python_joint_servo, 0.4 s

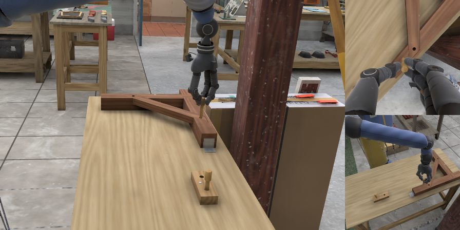R joints 106 20 -118 83 -69 17 135, 891 -91 154, 3 2 -100, 95 30 3, 5, tips 0 -14 176, 15 13 177, -15 15 178. Torso joints 695. Base. Camera 134 -1279 644, 44 82 -37, 89 -45 6
arm.servo_j([1.858, 0.351, -2.052, 1.442, -1.199, 0.293, 2.352])
arm.gripper.move(0.005)
arm.move_thumb(0.000, -0.014, 0.176)
arm.move_index(0.015, 0.013, 0.177)
arm.move_middle(-0.015, 0.015, 0.178)
torso.move(0.695)
base.move(0.000, 0.000, 0.000)

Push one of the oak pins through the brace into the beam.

arm.servo_j([1.828, 0.263, -2.043, 1.332, -1.198, 0.307, 2.341])
arm.gripper.move(0.000)
arm.move_thumb(0.000, -0.006, 0.173)
arm.move_index(0.015, 0.007, 0.175)
arm.move_middle(-0.015, 0.006, 0.175)
